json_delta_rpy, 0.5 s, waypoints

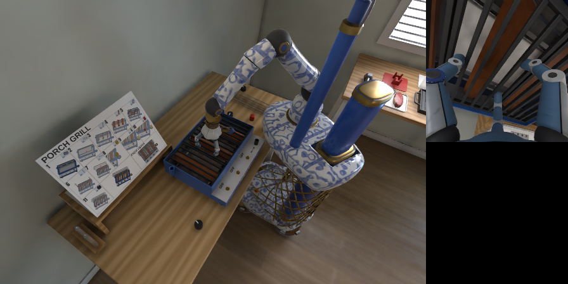R 147 485 136, 3 4 -100, -50 87 2, 99, tips 0 -68 146, 45 28 147, -43 27 147. Base. Camera -463 829 1020, 55 -32 -77, -48 -88 3

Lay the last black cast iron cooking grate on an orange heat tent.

{"arm": {"position": {"x": 1.5, "y": -2.8, "z": 1.4}, "rotation": {"roll": -0.2, "pitch": -0.1, "yaw": 0.0}, "grip": 0.73, "thumb": {"thumb_x": 0.0, "thumb_y": 3.0, "thumb_z": 0.4}, "index": {"index_x": 5.4, "index_y": -0.2, "index_z": 0.1}, "middle": {"middle_x": -6.0, "middle_y": -0.4, "middle_z": -0.1}}, "base": {"forward": -0.1, "left": 0.1, "turn_left": 0.0}}
